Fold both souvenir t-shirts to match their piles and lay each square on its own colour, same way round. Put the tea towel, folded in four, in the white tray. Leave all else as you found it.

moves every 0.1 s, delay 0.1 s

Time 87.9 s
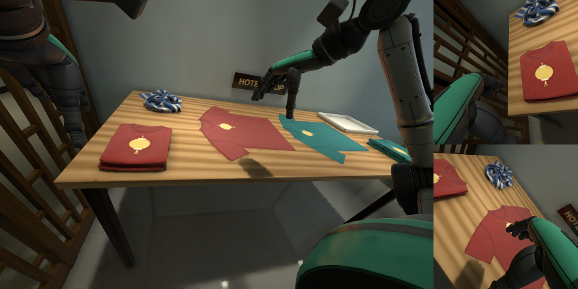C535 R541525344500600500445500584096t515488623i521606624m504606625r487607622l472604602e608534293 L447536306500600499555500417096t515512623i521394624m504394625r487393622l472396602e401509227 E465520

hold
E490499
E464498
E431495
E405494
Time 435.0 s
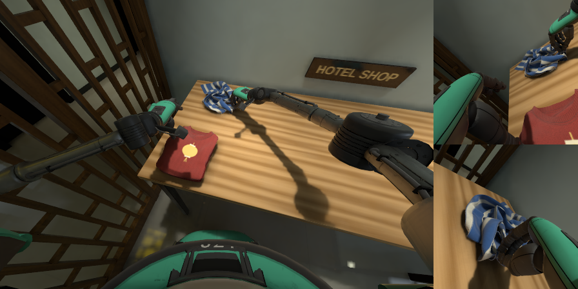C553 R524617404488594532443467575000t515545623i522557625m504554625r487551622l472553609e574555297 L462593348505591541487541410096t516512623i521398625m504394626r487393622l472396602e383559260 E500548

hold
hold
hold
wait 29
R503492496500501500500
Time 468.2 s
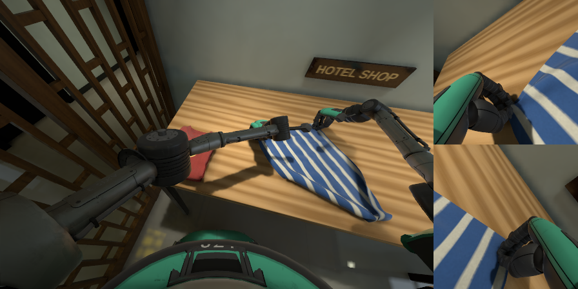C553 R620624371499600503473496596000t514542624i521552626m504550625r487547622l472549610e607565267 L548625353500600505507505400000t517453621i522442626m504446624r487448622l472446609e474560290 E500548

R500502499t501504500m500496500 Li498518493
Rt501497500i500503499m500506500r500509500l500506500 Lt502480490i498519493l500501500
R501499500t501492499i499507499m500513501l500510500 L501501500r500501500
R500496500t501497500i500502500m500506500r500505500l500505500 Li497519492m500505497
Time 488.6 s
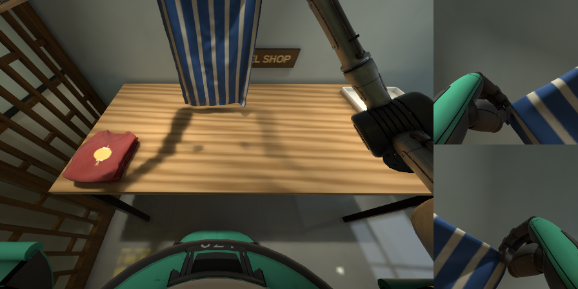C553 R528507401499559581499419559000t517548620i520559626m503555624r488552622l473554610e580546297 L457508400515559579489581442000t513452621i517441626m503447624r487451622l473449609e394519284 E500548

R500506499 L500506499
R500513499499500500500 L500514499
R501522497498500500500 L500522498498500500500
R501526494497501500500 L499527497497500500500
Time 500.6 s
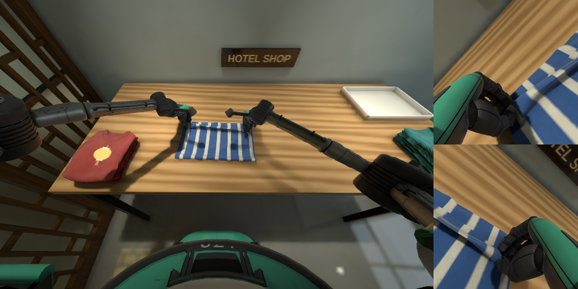C553 R534624369499600502508498600019t515529625i521563625m504564625r488563622l472564610e591570280 L463624376501600501475502403014t515468625i521439625m504439625r487440622l473439609e406542293 E500548

R501499503t500500499i500501500m500501500r500502500l500503500 L501500503t500501499i500498500m500498500r500497500l500495500
R500500503t500495500i500506500m500506500r500507500l500507499 L501500502t500505500i500494501m500494501r500494500l500493500
R500499504t500498500i500502500m500502500r500503500l500503499 L501499503t500502500i500498500m500498500r500498500l500497500
R500499504t500493500i500508500m500507500r500507500l500507500 L501499503t500506500i500494500m500494500r500494500l500494500
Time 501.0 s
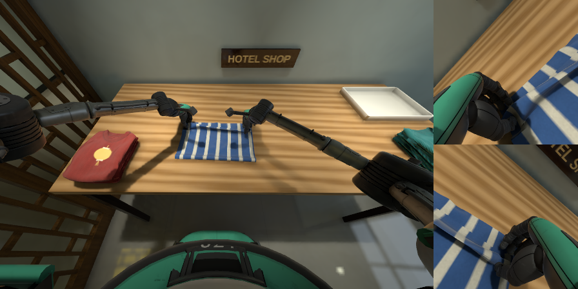C553 R534624370499600502508498600027t515526624i521567625m504568625r488569622l472570609e590569281 L463625377501600501475501403023t515472624i521434625m504434626r487434622l473432609e407542293 E500548

R500500503r500505500l500506500 L501499503
R500500502 Lr500496500
hold
hold
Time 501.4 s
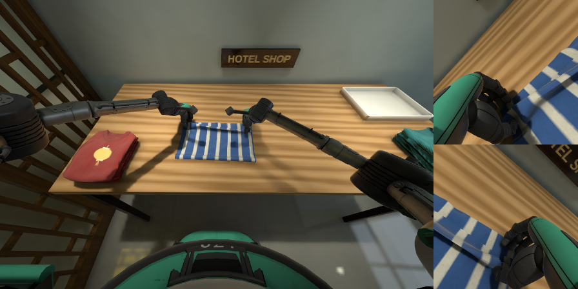C553 R534624371499600502508498600037t515521624i521573625m504573625r488574622l472576609e589569282 L464624378501600501475502403031t515476624i521430625m504430625r487429622l473428609e408542294 E500548

hold
hold
hold
R501500499
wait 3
R500497499499500499500t500502500m500499500r500496500l500495500 L500498499500499500500i500501500m500501500r500501500
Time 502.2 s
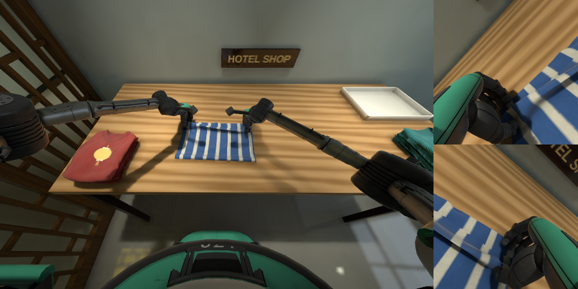C553 R534624371499600502508498600037t515521624i521573625m504573625r488574622l472576609e590569282 L464624378501600501475502403031t515476624i521430625m504430625r487429622l473428609e408542294 E500548

R499494498t501509499i500496500m500498500r500494500l500494500 L501495499500498500500t500498500i500502500m500503500r500503500l500503500
R498492497t500505500m500495500r500496500 L502492498500497500500t501496500m500501500
R498492496t500504500i500495500m500495500r500495500l500495500 L503492496500496500500t501488498i500505499m500503499r500503500l500503500
R498494495t500502501i500495500m500495500 L505494493500496500500t500501500i500499500m501500500
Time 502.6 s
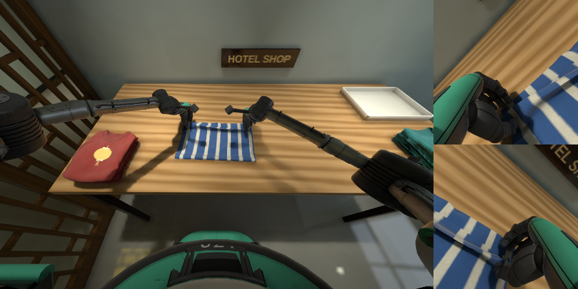C553 R534621370500600501508499600027t515527624i521569625m504569625r488568622l472570609e590568282 L464622377501600501479502402024t515471624i521433625m504432625r487432622l472430609e407541293 E500548

R497497494t500503500m500495500r500496500l500496500 L507498492500497500500t500494498i500504499m500503499r500502500l500501500
R496500493t500503500i500495500m500496500 L508500492499497500500t500503501i500500501m500501500l500501500
R496500492t500506498i500497499m500498499r500496500l500496500 L508500491499497500500t500497500i500501500r500502500l500502500e502497502
R496499492499499500500t501515496i500492498m500496499r500496500l500496500 L509499491500497500500t501489498i500505499m500502500r500501500
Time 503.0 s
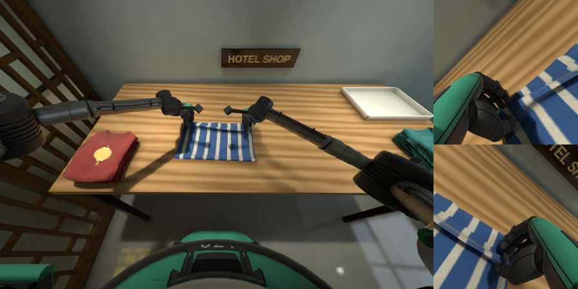C553 R532621367500600501508499600018t515530624i521564625m504564625r488564622l472565609e591569281 L467621374501600501484501401021t515470624i521434625m504434625r487434622l472432609e407541293 E500548

R497500492t500503500i500496500m500495500r500495500l500496500 L508499491t500499501i500504500m500504501r500503500l500503500
R497503493i500499501m500496501r500495500l500495500 L507502492499499500500t500498500i500502500m500501500r500504500l500504500
R498505494t499497502i500499501m500496500r500495500l500495500 L505506494t501490497i500506499m500504499r500505500l500505500
R499506496t500501501i500497500m500495500r500495500l501495500 L503507496t502476490i499513495m500507497r500505500l500505500
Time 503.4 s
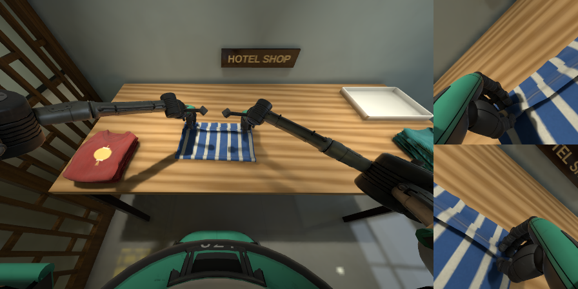C553 R531622364500600500507500600010t515535624i521560625m504559625r488557622l472559609e591570280 L470622371501600500486501401011t516463623i521439625m504437625r487438622l472436609e407541294 E500548

R500505498i500496500m500495500r500495500l501495500 L501506498t502478490i499513495
R500503499t500504500i500496500m500495500r500494500l500495500 Lt501487494i500509497r500503500l500503500
Rt500504500i500496500m500495500r500494500l500495500 Lt501491496i500508498
Rt500504500i500495500m500495500r500494500l500495500 Lt501493498i500507499m500502500
